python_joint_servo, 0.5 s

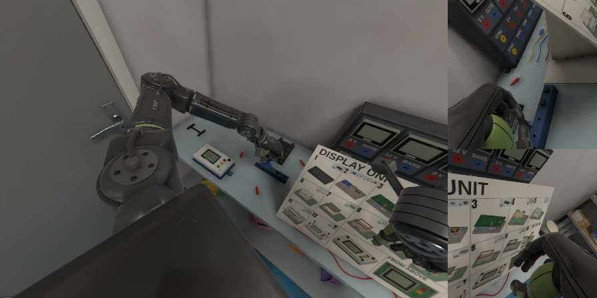R joints 109 23 -107 124 75 -100 139, 404 -101 202, 0 0 -100, 76 -65 0, 19, tips 15 30 124, 24 64 125, 6 64 125, -10 41 66, -22 39 59. L joints 87 71 -110 114 63 -32 25, 457 262 76, 2 -3 -100, -86 51 -4, 2, tips 18 -34 106, 18 -57 108, 7 -45 63, -10 -42 56, -22 -42 51. Torso joints 431. Base. Head 53 49. Camera 70 64 597, 39 53 -75, 80 -60 0
right.servo_j([1.908, 0.408, -1.873, 2.165, 1.311, -1.750, 2.423])
right.gripper.move(0.019)
right.move_thumb(0.015, 0.030, 0.124)
right.move_index(0.024, 0.064, 0.125)
right.move_middle(0.006, 0.064, 0.125)
right.move_ring(-0.010, 0.041, 0.066)
right.move_little(-0.022, 0.039, 0.059)
left.servo_j([1.516, 1.234, -1.926, 1.984, 1.097, -0.556, 0.442])
left.gripper.move(0.002)
left.move_thumb(0.018, -0.034, 0.106)
left.move_index(0.018, -0.057, 0.108)
left.move_middle(0.007, -0.045, 0.063)
left.move_ring(-0.010, -0.042, 0.056)
left.move_little(-0.022, -0.042, 0.051)
torso.move(0.431)
base.move(0.000, 0.000, 0.000)
head.move(0.931, 0.849)

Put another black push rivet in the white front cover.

right.servo_j([1.907, 0.409, -1.874, 2.164, 1.310, -1.748, 2.420])
right.gripper.move(0.018)
right.move_index(0.024, 0.064, 0.126)
right.move_ring(-0.010, 0.040, 0.066)
right.move_little(-0.021, 0.039, 0.059)
left.servo_j([1.507, 1.563, -1.935, 2.009, 1.389, -0.511, 0.009])
left.gripper.move(0.000)
left.move_thumb(0.018, -0.040, 0.103)
left.move_index(0.020, -0.051, 0.105)
left.move_middle(0.007, -0.044, 0.064)
left.move_ring(-0.011, -0.042, 0.056)
left.move_little(-0.021, -0.042, 0.051)
head.move(0.929, 0.848)
